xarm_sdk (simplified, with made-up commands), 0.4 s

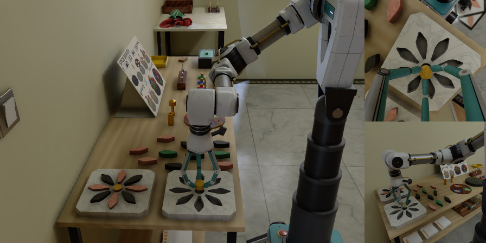R 420 199 56, 2 -10 -99, -14 98 -11, 24, tips 0 -16 199, 17 10 199, -17 10 199. Camera 343 1148 784, 12 -87 -47, -99 -12 -2
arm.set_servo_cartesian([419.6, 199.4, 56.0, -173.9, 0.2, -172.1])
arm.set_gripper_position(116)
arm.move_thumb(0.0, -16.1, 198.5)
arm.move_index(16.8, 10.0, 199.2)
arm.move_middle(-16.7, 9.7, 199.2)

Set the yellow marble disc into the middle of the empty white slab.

arm.set_servo_cartesian([420.2, 198.1, 53.8, -173.4, 0.2, -172.1])
arm.set_gripper_position(43)
arm.move_thumb(0.0, -1.0, 193.6)
arm.move_index(-4.0, -2.2, 191.2)
arm.move_middle(4.2, -3.2, 190.3)
